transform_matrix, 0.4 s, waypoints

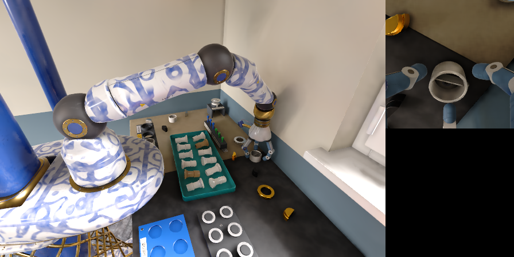R 620 183 811, 1 1 -100, 99 13 1, 64, tips 0 -40 146, 35 20 146, -35 20 147. Base. Camera 271 -433 1354, 10 84 -53, 99 -14 -3
matrix: -0.131 0.991 0.006 0.620 0.991 0.131 0.006 0.183 0.005 0.007 -1.000 0.811; gripper: 0.064; thumb: 0.000 -0.040 0.146; index: 0.035 0.020 0.146; middle: -0.035 0.020 0.147
base: 0.000 0.000 0.000

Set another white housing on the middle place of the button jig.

matrix: -0.130 0.991 0.006 0.620 0.991 0.130 0.006 0.183 0.005 0.007 -1.000 0.811; gripper: 0.050; thumb: 0.000 -0.033 0.146; index: 0.028 0.016 0.146; middle: -0.028 0.016 0.147
